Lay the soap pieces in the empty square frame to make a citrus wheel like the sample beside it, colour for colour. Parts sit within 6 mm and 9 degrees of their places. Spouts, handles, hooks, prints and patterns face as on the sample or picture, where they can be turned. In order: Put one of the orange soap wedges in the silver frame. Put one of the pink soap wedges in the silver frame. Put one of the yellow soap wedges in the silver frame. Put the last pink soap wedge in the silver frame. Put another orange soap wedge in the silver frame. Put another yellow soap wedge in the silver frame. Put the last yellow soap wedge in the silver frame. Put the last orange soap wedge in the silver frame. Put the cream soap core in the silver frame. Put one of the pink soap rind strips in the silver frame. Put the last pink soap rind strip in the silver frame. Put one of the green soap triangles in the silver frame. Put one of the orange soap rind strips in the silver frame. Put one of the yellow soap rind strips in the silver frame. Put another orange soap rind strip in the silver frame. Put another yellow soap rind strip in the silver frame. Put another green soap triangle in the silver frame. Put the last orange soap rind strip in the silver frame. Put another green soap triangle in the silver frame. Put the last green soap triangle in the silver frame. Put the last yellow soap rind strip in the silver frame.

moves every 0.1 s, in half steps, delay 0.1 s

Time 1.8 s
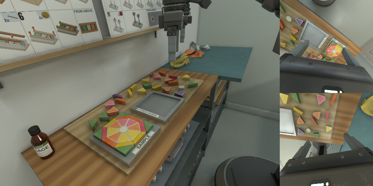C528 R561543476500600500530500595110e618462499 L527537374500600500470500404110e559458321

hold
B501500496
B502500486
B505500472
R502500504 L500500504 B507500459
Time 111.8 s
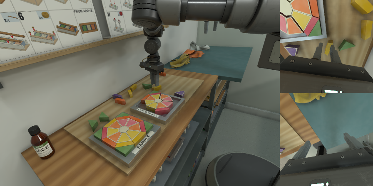C528 R625543529500600500578500562110e685462517 L517594442500600500449500586026e509500385

L512510523500508500500
L505506509
L500502500
hold
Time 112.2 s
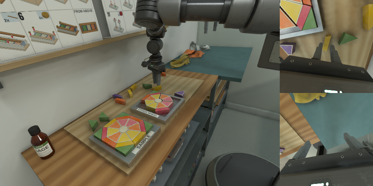C528 R625543529500600500578500562110e685462517 L519596447500600500454500589026e511501392

hold
hold
L500514500500502500500
L500524500
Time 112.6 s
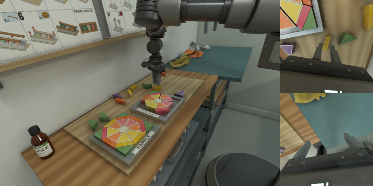C528 R625543530500600500578500562110e685462517 L519596447500600500454500589026e511501392

L500524500
L500514500
L500508500
hold
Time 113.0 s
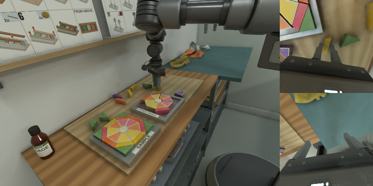C528 R625543530500600500578500562110e685462517 L519601447500600500454500589026e511504393

hold
L502500499500500500488
hold
hold
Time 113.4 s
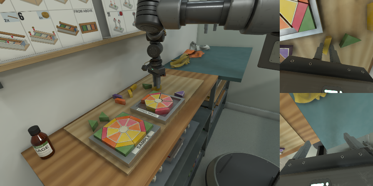C528 R625543529500600500578500562110e685462517 L519601447500600500454500589017e511504393

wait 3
L499490498
L499476498
L500460500e502468495
L501452497500502500500
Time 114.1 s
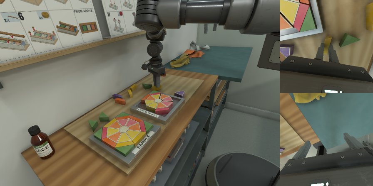C528 R625543530500600500578500562110e685462517 L519599446500600500454500589017e511503392

L505456488500516500500
L509468475500532500500
L513482460500548500500
L514494450500560500500
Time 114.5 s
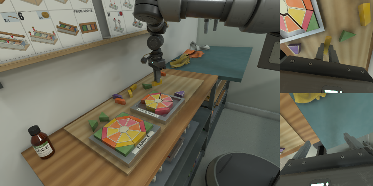C528 R625543530500600500578500562110e685463517 L520590444500600500465500594017e511496389

L517498446500566500500
L519500445500566500500
L517500446500564500500e490490460
L517500446500564500500e493486461
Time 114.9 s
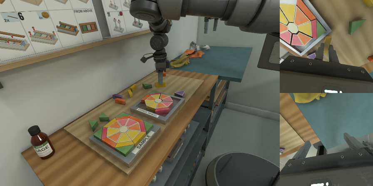C528 R625543529500600500578500562110e685463517 L523589433500600500509500600017e508495380

L517500451500562500500
L515500454499554498500
L511504465499542498500
L508508476500528500500
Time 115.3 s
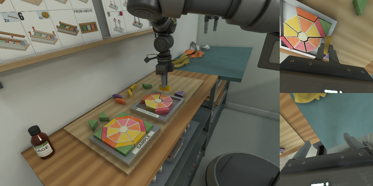C528 R625543529500600500578500562110e685462517 L527589423500600500551500586017e507493372

L505510488500514500500
L503510496
L500508500
hold
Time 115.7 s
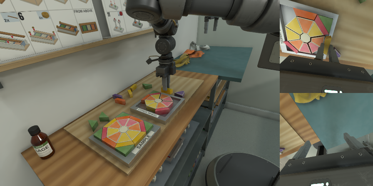C528 R625543529500600500578500562110e685462517 L528591419500600500562500578017e506494369

hold
hold
L501502502
L501506502500502500500
L500510500
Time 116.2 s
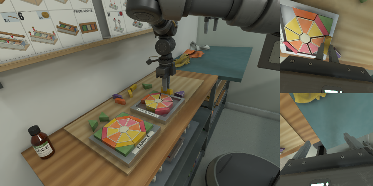C528 R625543529500600500578500562110e685462517 L528592419500600500562500578017e506495370

L500510500
L499508498
L497508495
L496506493
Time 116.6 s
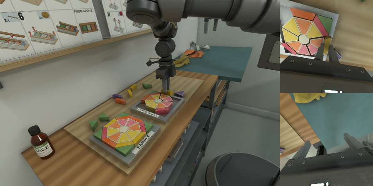C528 R625543529500600500578500562110e685462517 L528594420500600500563500578017e506496370

L496506493
L497506495
L498508496
L499508498
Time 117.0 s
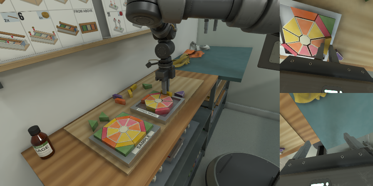C528 R625543529500600500578500562110e685462517 L527596418501600500563499578017e506497369

L500508500
L500506500
L500506500
hold
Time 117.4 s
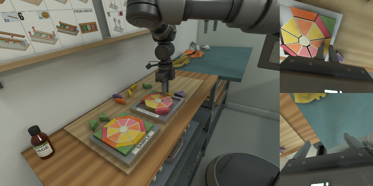C528 R625543529500600500578500562110e685462517 L527597418500600500563500578017e506498369

hold
hold
L500500500500500500505
hold
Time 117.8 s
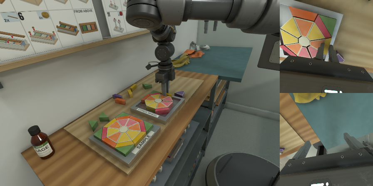C528 R625543529500600500578500562110e685462517 L527598418500600500563500578017e506499369

hold
hold
L502496499
L502488499
L501480515501502502500
